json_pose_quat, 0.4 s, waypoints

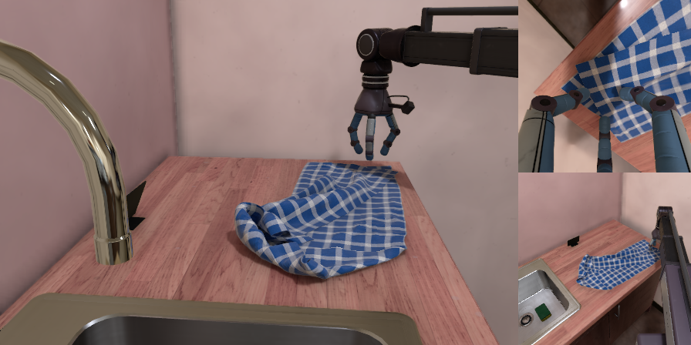R -64 -720 59, 0 0 -100, 87 -49 0, 49, tips 0 -32 147, 28 16 147, -28 16 147. Camera 896 -37 369, -63 -71 -30, -75 66 -1
{"arm": {"position": [-0.064, -0.720, 0.059], "rotation": [0.001, -0.863, -0.505, 0.001], "gripper": 0.049, "thumb": [0.000, -0.032, 0.147], "index": [0.028, 0.016, 0.147], "middle": [-0.028, 0.016, 0.147]}}

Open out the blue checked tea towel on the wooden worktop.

{"arm": {"position": [-0.077, -0.697, 0.055], "thumb": [0.000, -0.032, 0.146], "middle": [-0.028, 0.017, 0.147]}}
